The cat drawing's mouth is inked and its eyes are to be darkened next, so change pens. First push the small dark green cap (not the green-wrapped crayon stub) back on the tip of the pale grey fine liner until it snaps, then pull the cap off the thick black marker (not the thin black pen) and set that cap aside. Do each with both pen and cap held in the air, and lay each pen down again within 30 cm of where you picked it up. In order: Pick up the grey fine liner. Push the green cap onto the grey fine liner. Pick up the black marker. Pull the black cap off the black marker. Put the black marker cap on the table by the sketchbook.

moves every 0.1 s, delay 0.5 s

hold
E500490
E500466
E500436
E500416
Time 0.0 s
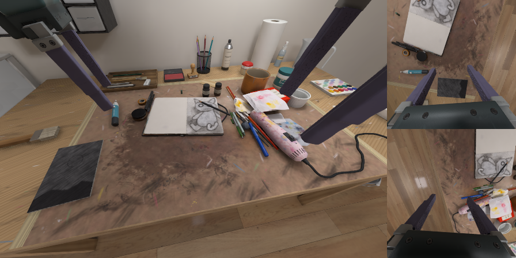C548 R536528283488599504516498599080e568475231 L460536305515599506543499410080e403485275 E535548

E500417
E500440
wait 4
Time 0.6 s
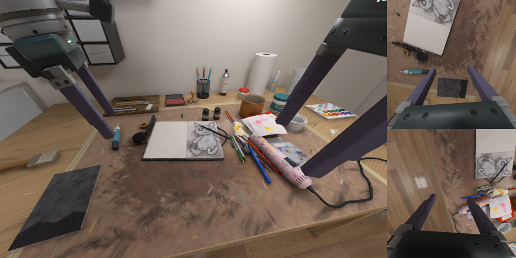C534 R536533280488599504516498599080e568480229 L459541302515599506544499410080e403490272 E535533

hold
hold
R501500511503507503460 L505498515502497498460
R502499521506513505460 L511496530504494496460
R502499528508517507460 L515493540506491494460
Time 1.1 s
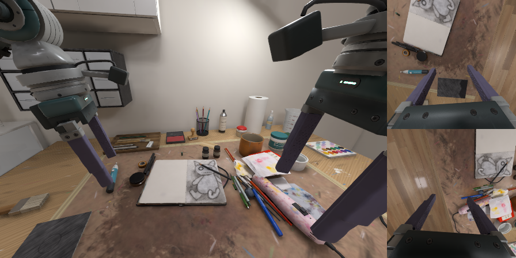C525 R536537279488599504515498599080e568484228 L459545301515599506544499410080e403494270 E535524

R502499527508517507500 L515493540506491494500
R502499527508518507500 L515493540506491494460
R503498528509517506460 L515493541506492494460
R503498528509517506460 L515494539506492494466
R503498527509517507460 L514494539506491494500
R503498527508517507468 L514494539507491494500
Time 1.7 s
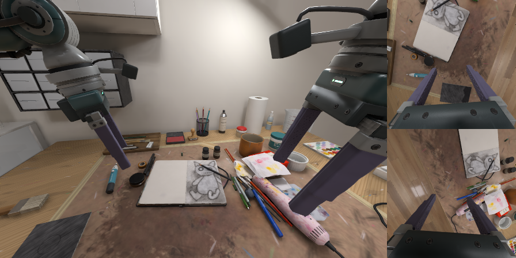C525 R536537289482597516536491593072e568485228 L464543314520597513553501415067e406490276 E535524

R504498527508517506500 L514494540507492494500
R504498528508518506500 L515494540506492494500
R504498527509517507500 L515493540506491494500
R504498527509517507500 L515493540506491494500
R505498527508517506500 L514494539507491495500
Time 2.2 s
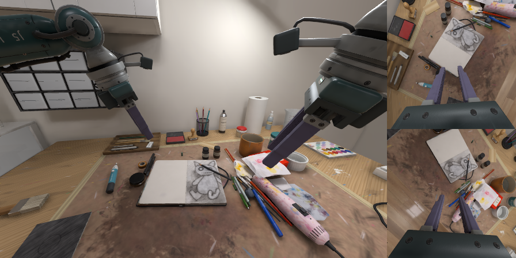C525 R538536303479591535563485576027e567487229 L471540334526593526565503424024e415496282 E535524

R504498527508517506500 L513494539507492495500
R505498527509517507500 L514493540506492494500
R505498526509517507500 L514493539506491494500
R505497527508517506500 L514493539506491494500
R505497526508517506500 L513493539507491494500
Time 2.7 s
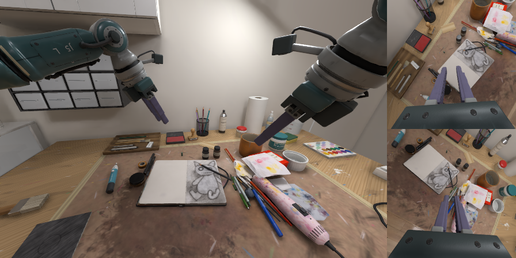C525 R540535316482583553584485552013e563489231 L478537354530587539575503434024e427500288 E535524

R505497525508516506500 L512493537506492495500
R503499516505511504500 L509496524504495497500
hold
R501500500501501500500
hold
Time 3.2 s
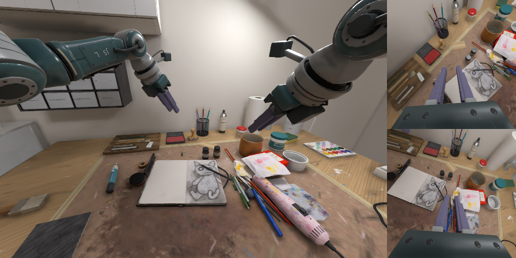C525 R542534330491573568597490523013e556490234 L484533374532580551584500446024e441497294 E535524

hold
hold
R500502500 L500501500
R500505500e498505501 L500505500e501507499
R499510500e499511501 L500510500e501513499
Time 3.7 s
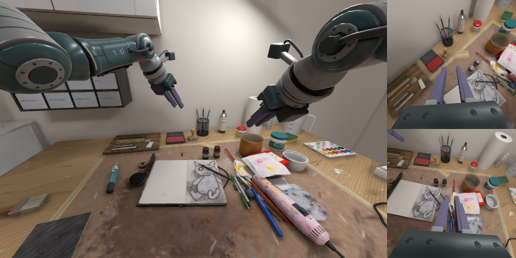C525 R543534334495569572599493513013e553490235 L486532380532577555587500450024e447494295 E535524

R500516500e499516500 L500516500e501518500
R500520500e500520500 L500520500e500520500
R500524500e499523500 L500525500e500523499
R500528500e498524500 L500528500e500525499
R500526500e498523500 L500526500e500524499
R500523500e499522500 L500523500e500522500
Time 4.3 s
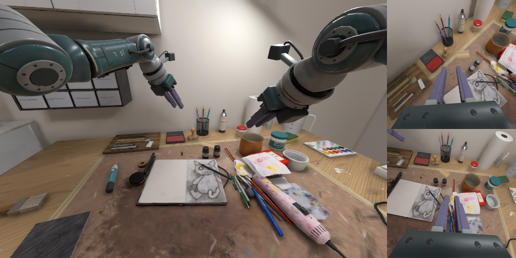C525 R543534334495569572599493513013e553492235 L486532380532577555587500450024e447496295 E535524

R500519500e500520500 L500520500e499521500
R500521500e500521500 L500521500e499522500
R500522500e500522500 L500522500e500522500
R500522500e500522500 L500522500e500522500
R500521500e500521500 L500521500e500522500
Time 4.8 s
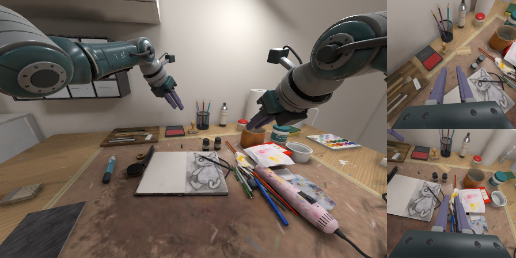C525 R543536334495569572599493513013e552492235 L486534380532577555587500450024e448496295 E535524

R500521500e500521500 L500521500e500522500
R500523500e499522500 L500523500e500523500
R500522500e499522500 L500522500e500522500
R500520500e500521500 L500520500e499521500
R500520500e500521500 L500520501e499521500
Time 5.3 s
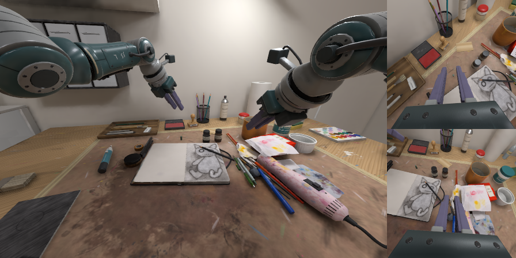C525 R543535334495569572599493513013e552492235 L486534380532577555587500450024e447496295 E535524

R500522500e500522500 L500522501e500523500
R500524500e500523500 L500524500e500524500
R500524500e499523500 L500524499e499524500
R500522500e500522500 L500522500e499523500
R499522500e500523500 L500522500e500523500
